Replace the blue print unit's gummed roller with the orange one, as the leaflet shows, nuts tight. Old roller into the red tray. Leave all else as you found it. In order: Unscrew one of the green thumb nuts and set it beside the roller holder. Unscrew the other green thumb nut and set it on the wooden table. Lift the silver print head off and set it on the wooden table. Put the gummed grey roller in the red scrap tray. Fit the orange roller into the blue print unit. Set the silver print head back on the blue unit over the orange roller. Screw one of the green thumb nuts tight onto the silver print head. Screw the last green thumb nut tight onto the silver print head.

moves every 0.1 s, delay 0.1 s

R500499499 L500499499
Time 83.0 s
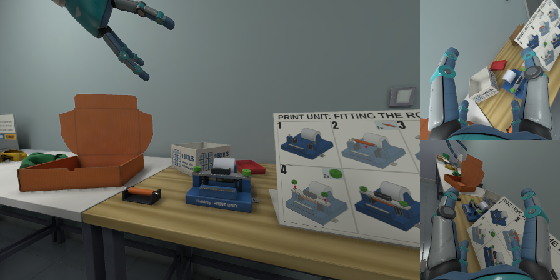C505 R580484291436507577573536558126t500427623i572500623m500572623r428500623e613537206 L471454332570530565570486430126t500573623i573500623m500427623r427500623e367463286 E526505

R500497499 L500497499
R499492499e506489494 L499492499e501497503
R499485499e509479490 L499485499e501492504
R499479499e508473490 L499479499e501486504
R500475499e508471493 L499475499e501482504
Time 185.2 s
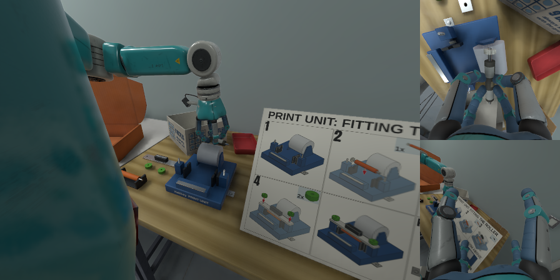C527 R600476249479507598592536517126t500427623i572500623m500572623r428500623e593520145 L508547354511599509488493599017t500514620i516500622m500483622r484500621e430493354 E554527

L528496537503518496500
L528497537503518496500
L528499537504518496500
L527500537505518496500
L527501536505518496500
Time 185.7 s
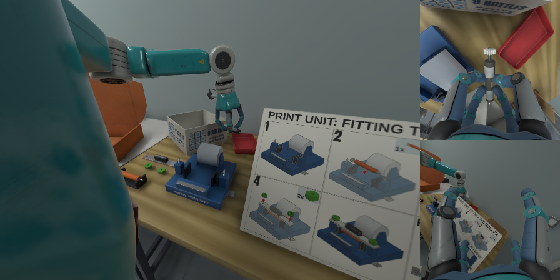C527 R600476249479507598592536517126t500427623i572500623m500572623r428500623e593520145 L524546374521597509521487597017t500514620i516500622m500483622r484500621e441495356 E554527

L527503536505518496500
L528505536505518497500
L528506536506518497500
L526510534506516496500
L522517530505514497500
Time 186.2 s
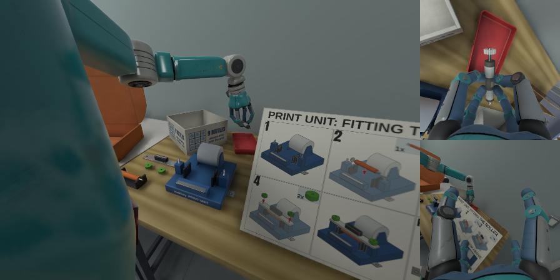C527 R600476249479507598592536517126t500427623i572500623m500572623r428500623e593520145 L539550393531595509549477584017t500514620i516500622m500483622r484500621e458497356 E554527

L515522521504510498500
L507525510503505499500
L501524503
L499520500
L498512499
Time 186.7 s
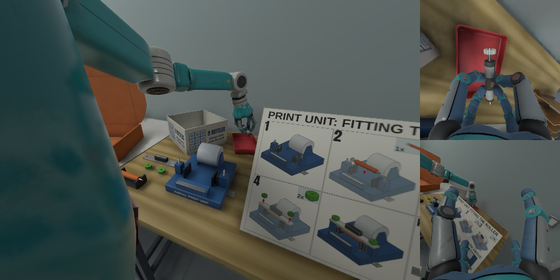C527 R600476249479507598592536517126t500427623i572500623m500572623r428500623e593520145 L544563399533594509557473578017t500514620i516500622m500483622r484500621e468502353 E554527

L499504499
hold
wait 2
Lt500474481i459499459m500541459r540499460
L499500499
L501508495
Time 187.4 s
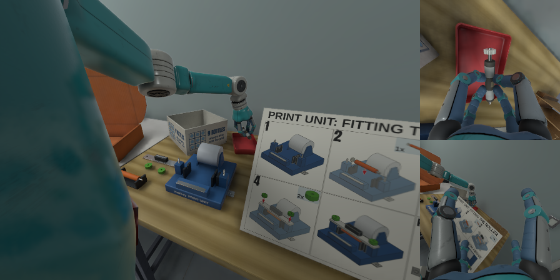C527 R600476249479507598592536517126t500427623i572500623m500572623r428500623e593520145 L544564399533594509556472578017t500514620i516500622m500483622r484500621e468503353 E554527

L503516492
L502521494
L501523497
L499519499
L499512499
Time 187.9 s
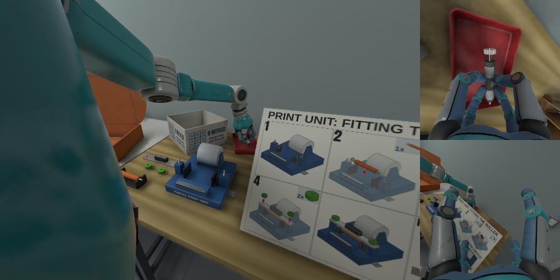C527 R600476249479507598592536517126t500427623i572500623m500572623r428500623e593520145 L545575397533594509557473578017t500514620i516500622m500483622r484500621e471507350 E554527

L499505499
hold
hold
Lt500475483i460499461m500540461r539499463
Lt500487493i476499485m500524485r523499486
Lt500501500i500500501m500500501r500500501
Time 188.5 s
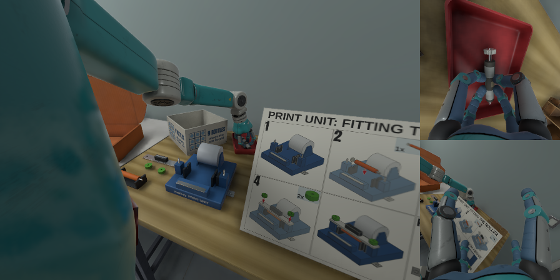C527 R600476249479507598592536517126t500427623i572500623m500572623r428500623e593520145 L545577397533594509556472578018t500515621i516500622m500483622r484500621e471508349 E554527

Lt500501500i502500500m500498500r498500500
Lt500501500
Lt500500499
Lt500499499
L500498500t500506500i506500500m500494500r493500500
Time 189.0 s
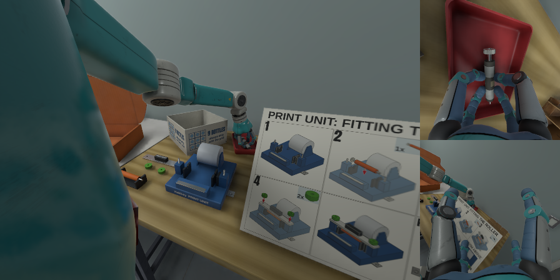C527 R600476249479507598592536517126t500427623i572500623m500572623r428500623e593520145 L545577397533594509556472578023t500517621i519500622m500481622r482500622e471508349 E554527

Lt500509502i508500501m500492501r491500501
Lt500510502i508500501m500492501r491500501
Lt500504502i504500501m500496501r496500501
Li501500500
L499498499m500497501
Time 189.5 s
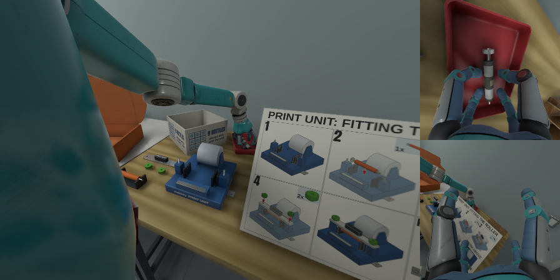C527 R600476249479507598592536517126t500427623i572500623m500572623r428500623e593520145 L545577397533594509556472578038t500527623i527500623m500475622r473500623e472508349 E554527

L498492499
L496484499
L494474498m500500501
L493467498m500501500
L489463496499499500500
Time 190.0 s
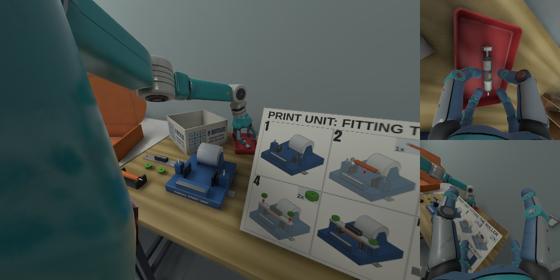C527 R600476249479507598592536517126t500427623i572500623m500572623r428500623e593520145 L543567396533594510556472578040t500526623i527500623m500473624r473500623e465504352 E554527

L483463492499498500500
L472469487498494501500
L461478481496490502500
L456486477495488502500
L454491475495488503500
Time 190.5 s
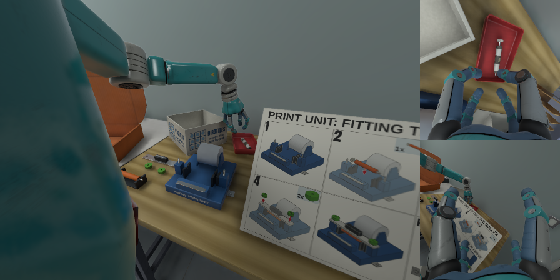C527 R600476249479507598592536517126t500427623i572500623m500572623r428500623e593520145 L529554390530595509548477585040t500526623i527500623m500473623r473500623e450498356 E554527

L453493475495487503500
L453494475495487503500
L453495475495487503500
L453495475496487503500
L454496475496487503500
